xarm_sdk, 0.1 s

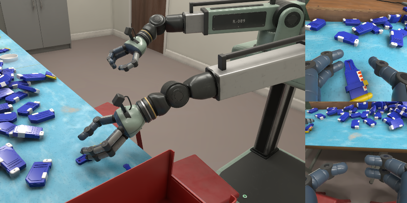R 624 -439 93, 86 11 -50, 12 -99 0, 26, tips 0 -22 129, 12 21 130, -12 21 130. L 875 -166 41, 86 -29 -41, -28 -96 8, 43, tips 0 31 146, 12 -30 147, -12 -30 147. Camera 1085 314 434, -57 -67 -48, -77 63 4
right.set_servo_cartesian([624.0, -438.5, 93.1, -179.8, -60.0, 6.9])
right.set_gripper_position(177)
right.move_thumb(0.0, -22.2, 129.5)
right.move_index(11.5, 21.1, 130.2)
right.move_middle(-11.5, 21.1, 130.2)
left.set_servo_cartesian([875.2, -166.0, 41.3, 169.0, -65.0, -6.3])
left.set_gripper_position(292)
left.move_thumb(0.0, 30.8, 145.9)
left.move_index(11.5, -29.6, 146.7)
left.move_middle(-11.5, -29.6, 146.7)

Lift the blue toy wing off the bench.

right.set_servo_cartesian([624.0, -438.4, 93.2, -179.8, -60.0, 6.9])
right.move_thumb(0.0, -22.0, 130.2)
right.move_index(11.5, 21.3, 130.1)
right.move_middle(-11.5, 21.3, 130.1)
left.set_servo_cartesian([854.9, -158.1, 48.5, 194.3, -65.5, -23.8])
left.set_gripper_position(289)
left.move_index(11.5, -29.1, 146.7)
left.move_middle(-11.5, -29.2, 146.7)
